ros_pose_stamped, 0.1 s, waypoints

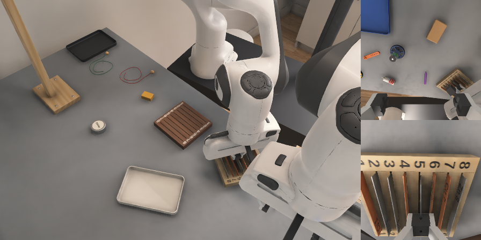R 431 -36 42, 0 0 -100, 77 -63 0, 0. L 636 144 263, 0 0 -100, 0 -100 0, 80. Camera 900 100 767, -51 -37 -78, -58 81 0
right_pose: {position: {x: 0.4305, y: -0.0362, z: 0.0422}, orientation: {x: -0.904, y: -0.429, z: -0.001, w: 0.001}}
right_gripper: {position: 0.0002}
left_pose: {position: {x: 0.6356, y: 0.1436, z: 0.2633}, orientation: {x: 1.000, y: -0.001, z: 0.000, w: 0.000}}
left_gripper: {position: 0.0800}

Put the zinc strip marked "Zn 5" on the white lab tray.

right_pose: {position: {x: 0.4311, y: -0.0373, z: 0.0553}, orientation: {x: -0.904, y: -0.428, z: -0.001, w: 0.001}}
right_gripper: {position: 0.0000}
left_pose: {position: {x: 0.6357, y: 0.1434, z: 0.2633}, orientation: {x: 1.000, y: -0.001, z: 0.000, w: 0.000}}
